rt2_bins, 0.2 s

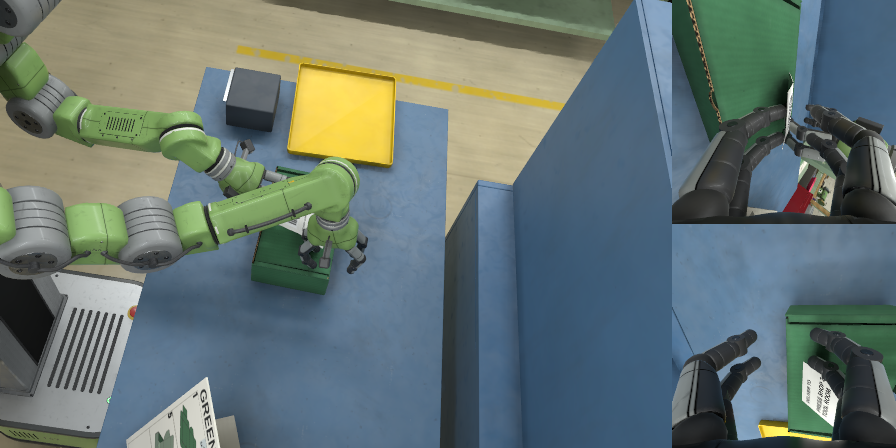R 638 46 920, 14 -1 -99, -99 5 -14, 58, tips 18 -37 146, 18 37 146, -18 37 147, -18 -37 146. L 527 109 960, 78 -10 -61, 62 -1 79, 26, tips 19 37 146, 18 -5 146, -18 -6 147, -18 36 146. Base. Camera 555 -567 2064, 6 52 -85, 99 11 13

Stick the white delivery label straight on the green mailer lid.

0 128 128 128 128 128 128 137 128 128 128 128 128 128 128 128 128 128 128 128 128 128 128 128 128 128 203 128 128 128 128 128 128 128 128 128 128 128 128 128 128 128
